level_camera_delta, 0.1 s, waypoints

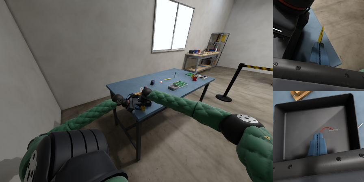R 58 524 741, -12 79 60, 98 0 19, 0. L 28 505 606, 80 56 20, 10 20 -98, 1. Camera 550, 0 48 88, 100 0 0

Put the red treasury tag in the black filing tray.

R501499500 L500500500500499500499
